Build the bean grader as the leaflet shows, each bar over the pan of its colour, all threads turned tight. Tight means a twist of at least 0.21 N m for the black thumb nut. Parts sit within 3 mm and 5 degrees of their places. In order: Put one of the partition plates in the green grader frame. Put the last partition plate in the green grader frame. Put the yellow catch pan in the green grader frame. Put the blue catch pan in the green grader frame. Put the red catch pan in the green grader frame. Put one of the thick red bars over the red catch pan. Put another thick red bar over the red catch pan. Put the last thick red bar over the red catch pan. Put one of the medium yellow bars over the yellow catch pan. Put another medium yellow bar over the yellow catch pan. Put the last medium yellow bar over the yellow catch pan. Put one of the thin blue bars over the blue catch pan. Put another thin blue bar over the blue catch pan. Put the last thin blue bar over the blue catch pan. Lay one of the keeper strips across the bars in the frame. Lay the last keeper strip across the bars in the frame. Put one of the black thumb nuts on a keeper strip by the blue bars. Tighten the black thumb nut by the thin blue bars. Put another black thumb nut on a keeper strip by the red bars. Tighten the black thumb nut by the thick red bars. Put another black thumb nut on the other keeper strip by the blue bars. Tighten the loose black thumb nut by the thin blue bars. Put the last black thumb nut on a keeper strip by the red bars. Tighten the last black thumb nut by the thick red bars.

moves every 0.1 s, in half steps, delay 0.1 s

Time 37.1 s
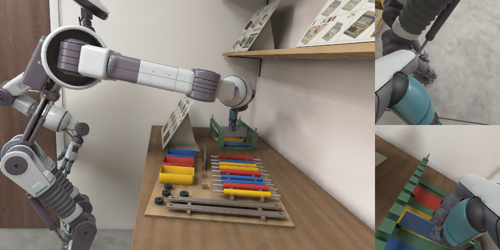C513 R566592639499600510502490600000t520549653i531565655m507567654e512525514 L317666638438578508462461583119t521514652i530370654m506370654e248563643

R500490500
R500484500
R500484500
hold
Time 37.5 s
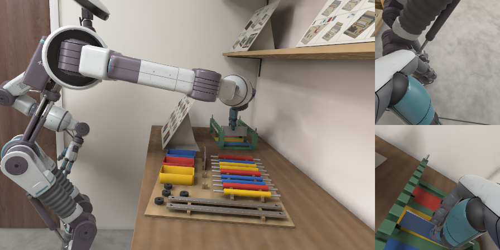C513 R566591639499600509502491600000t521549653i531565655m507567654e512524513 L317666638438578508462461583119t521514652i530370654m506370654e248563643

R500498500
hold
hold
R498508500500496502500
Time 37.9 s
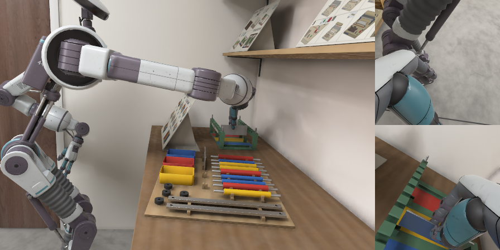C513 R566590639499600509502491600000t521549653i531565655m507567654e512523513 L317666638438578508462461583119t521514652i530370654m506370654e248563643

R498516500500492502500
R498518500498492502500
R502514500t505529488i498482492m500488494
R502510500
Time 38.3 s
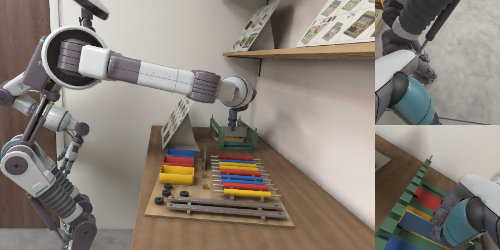C513 R566593639497600509498491600000t521549653i531565655m507567654e512526515 L317666638438578508462461583119t521514652i530370654m506370654e248563643

R500512500
hold
hold
hold
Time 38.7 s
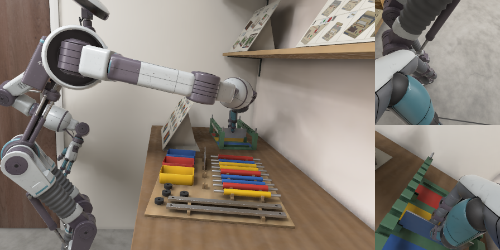C513 R566595639497600508497492600000t521549653i532565655m508567654e512527516 L317666638438578508462461583119t521514652i530370654m506370654e248563643

R500512500e500500500
R500522500e498506502
R498530500e496514502
R500524500e498510504
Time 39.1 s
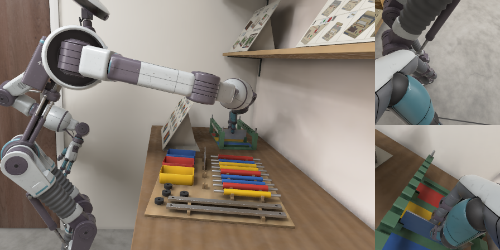C513 R566598639497600508497492600000t521549653i532565655m508567654e511528516 L317666638438578508462461583119t521514652i530370654m506370654e248563643

R500518500
R500504500
hold
hold
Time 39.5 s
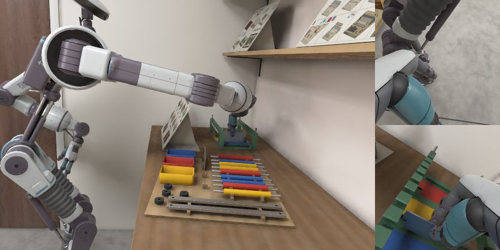C513 R566600639497600508498492600000t521549653i532565655m508567654e511529516 L317666638438578508462461583119t521514652i530370654m506370654e248563643

R500500500t503522492i498487494m500491496
Rt501507498i500495499m500497499
Rt500499500i500501500m499500500
Rm499501500
Ri499501500
Rt500500499i499501500m500501500
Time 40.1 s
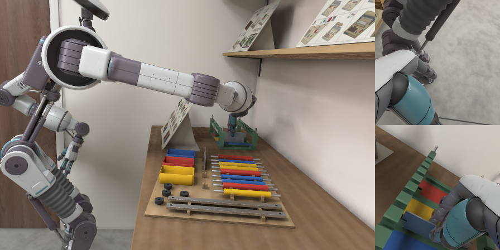C513 R566600639497600508497492600001t521546653i532566655m508568654e511529516 L317666638438578508462461583119t521514652i530370654m506370654e248563643

Rt500498500i499503500m500503500
Rt500493499i500510500m500508499
Rt500490500i501512499m501510500
Rt500494500i502508499m501507500
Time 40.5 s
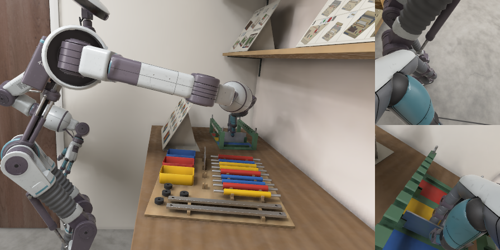C513 R566601639497600508497492600010t521542653i532572655m508573654e511529516 L317666638438578508462461583119t521514652i530370654m506370654e248563643

hold
hold
Rt501501500
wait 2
R500472500t500501500
R500440498t500505499i500498500m500498500
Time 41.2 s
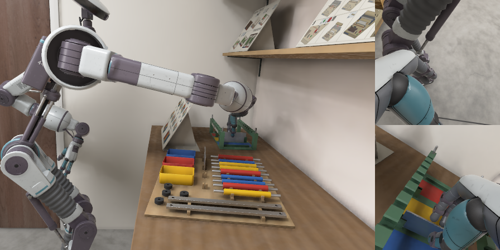C513 R566600639497600508497492600019t521538653i533578654m509578654e511528516 L317666638438578508462461583119t521514652i530370654m506370654e248563643

R493414484502492500500t500501500i500501500m499500500
R482418463500482500500t500503500i500499500m500498500e504464464
R472436438500472500500t500498500m500500501e501474446
R463460418500464500500t500498500e496490434
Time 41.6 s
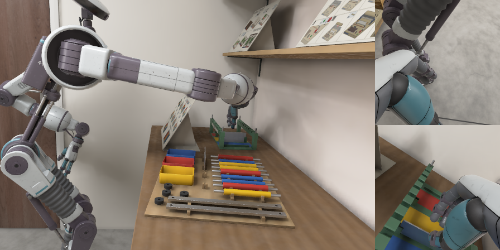C513 R564586635497600509492491599016t521541653i534578654m509577654e512523511 L317666638438578508462461583119t521514652i530370654m506370654e248563643

R458482404500460502500e492506428
R458482402502458502500e490504431
R458486402500458504500i500501500m500500499e490500440
R456490403498458504500e488500443
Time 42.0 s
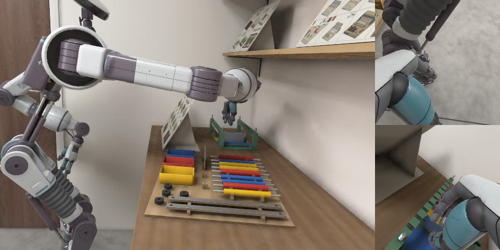C513 R556579617497600509465490593017t521539653i533577654m509577655e511521496 L317666638438578508462461583119t521514652i530370654m506370654e248563643

R456490405500458502500e486500443
R456494403500458502500e484500443
R456496403498460504500e485498449
R456500403498460504500e485500451
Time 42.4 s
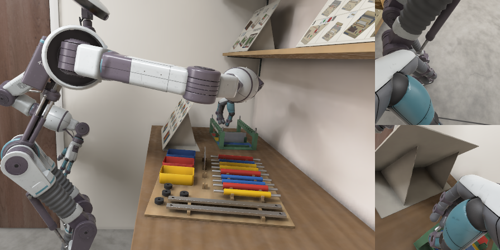C513 R545576595494599508437490577018t521539653i534577654m509577654e507521480 L317666638438578508462461583119t521514652i530370654m506370654e248563643

R458502402498458504500e483500451
R458506402498458502500e481500451
R456510405498458502500e481502455
R456514405498458504500e479500453
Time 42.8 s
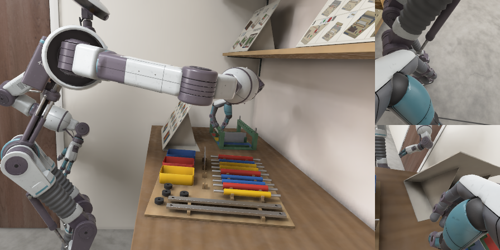C513 R537577577492599507419490558018t521539653i534578654m509577654e504521472 L317666638438578508462461583119t521514652i530370654m506370654e248563643

R456522405498458504500e479500455
R458522404500460502500
R456524405498460502500
R458526406498460504500
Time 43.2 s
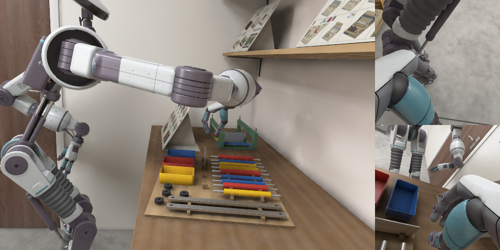C513 R528580557490599505406489533018t521539653i534578654m509577654e499521461 L317666638438578508462461583119t521514652i530370654m506370654e248563643

R465538424498464504500
R475546445498472502500
R486534473498484502500e496504494
R495514490
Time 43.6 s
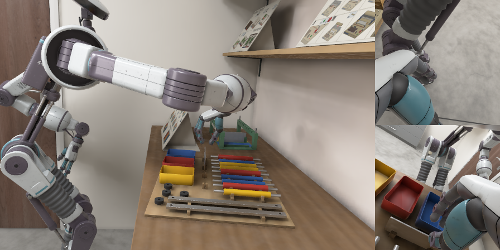C513 R521587541489599503401489508018t521539653i534578654m509577654e494523453 L317666638438578508462461583119t521514652i530370654m506370654e248563643

R500500500498498500500
hold
R500504498
R500518496
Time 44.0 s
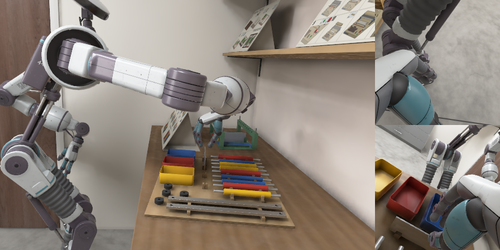C513 R520589540488599501401488505018t521539653i534578654m509577654e494523453 L317666638438578508462461583119t521514652i530370654m506370654e248563643

R500532494
R500536496
R500532498
R500530500
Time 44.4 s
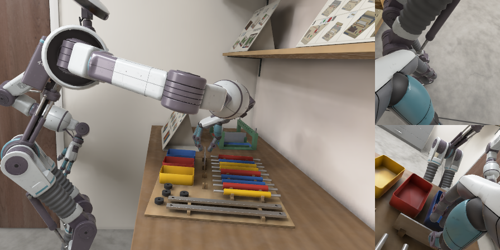C513 R520594539488599501401488506018t521539653i534578654m509577654e494525453 L317666638438578508462461583119t521514652i530370654m506370654e248563643

R500528500
R500518500
hold
hold
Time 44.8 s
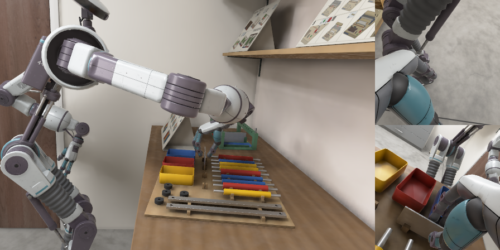C513 R520599539488599501401488506018t521539653i534578654m509577654e493527454 L317666638438578508462461583119t521514652i530370654m506370654e248563643

hold
Rt500502500i500497500m500497500
Rt500504500i500496500m500496500
Ri500496500m500496500
Ri500496500m500496500
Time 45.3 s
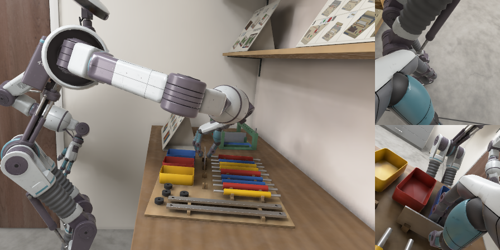C513 R520599539488599501401488506011t521542653i534574654m509574654e493527454 L317666638438578508462461583119t521514652i530370654m506370654e248563643

Rt500503500i500496500m500496500
Ri500496500m500496500
Rt500503500i500495500m500495500
Rt500503500i500495500m500495500
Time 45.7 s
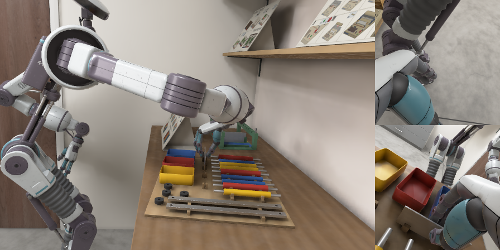C513 R520599539488599501401488506004t522545653i534569655m509569654e493527454 L317666638438578508462461583119t521514652i530370654m506370654e248563643

Rt500503500i500495500m500495500
Rt500499500i500498500m500499500
Rt501510497i499496498m499496498
Rt502521492i498492496m499492495
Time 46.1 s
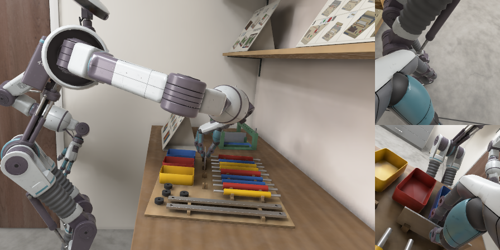C513 R520599539488599501401488506001t522545653i534566655m509566655e493527454 L317666638438578508462461583119t521514652i530370654m506370654e248563643

Rt503529488i497488494m499488493
Rm499488493
Ri497487495m498487493
hold
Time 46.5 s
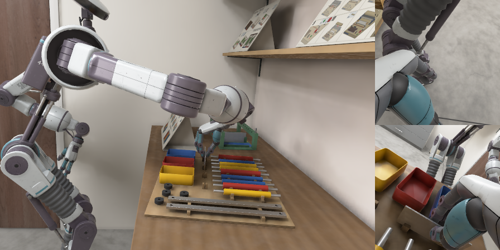C513 R520599539488599501401488506000t522548652i533566654m509566654e493527454 L317666638438578508462461583119t521514652i530370654m506370654e248563643

R500488500
R500466502m500487493e502482498
R500438506500504500500e502472494
R501416514500510500500e502470494
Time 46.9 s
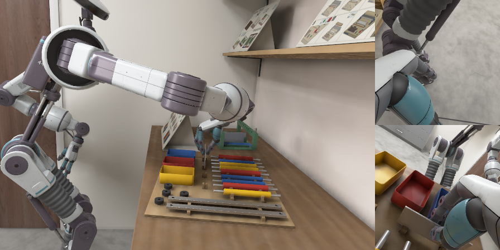C513 R520593540488599501401488506000t521548652i533565654m508565654e494524453 L317666638438578508462460583119t521514652i530370654m506370654e248563643

R502410532500518500500e504474500
R506416558500526500500e513478515
R507434582500532502500e520484529
R510456600500534502500e525492541
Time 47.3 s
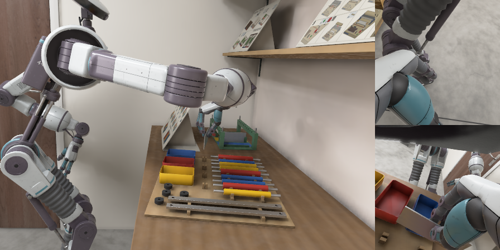C513 R521577548489599503403489520000t521548652i533565654m509565654e495520454 L317666637438578508462460583119t521514652i530370654m506370654e248563643

R513470607502534500500e527498548
R515478609502532500500e527502552
R517480609502532500500e527498556
R519482611502534500500
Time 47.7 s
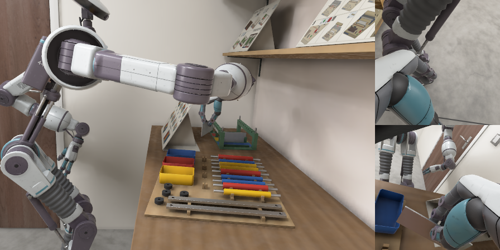C513 R523571570489599505410488543000t521548652i533565654m509565654e501519464 L317666638438578508462460583119t521514652i530370654m506370654e248563643

R523484611502534498500
R527488609502534498500
R531490608504534498500e522496561
R535494608504534498500e520494563
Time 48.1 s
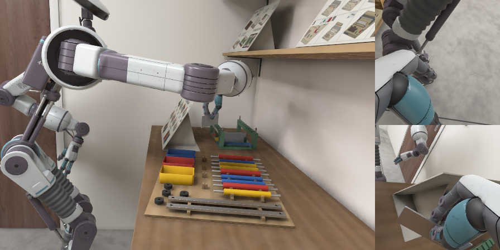C513 R529567596490599507425488565000t521548652i533565654m509565654e507519481 L317666638438578508462460583119t521514652i530370654m506370654e248563643

R539496606502532498500e518496567
R543500606502532498500e516500569
R548504603502534498500e514500569
R552508601504534498500e512498569
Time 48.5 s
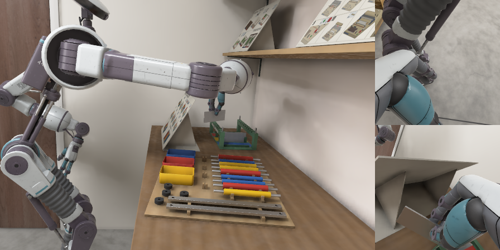C513 R537567615492599509440488579000t521548652i533565654m509565654e510518492 L317666638438578508462460583119t521514652i530370654m506370654e248563643

R554510599504534498500e510498571
R556512597502534496500e509500576
R560514596502534496500e507498582
R562514596502534496500e503496582
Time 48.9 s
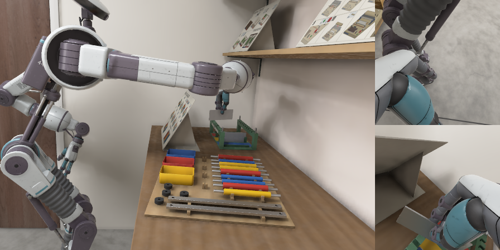C513 R550569638494599511463487592000t521548652i533565654m509565654e513517513 L317666638438578508462460583119t521514652i530370654m506370654e248563643

R562514594502534496500e499496586
R560516595502534496500e496498590
R553522583502530496500e493502583
R540538564502524496500e492512565
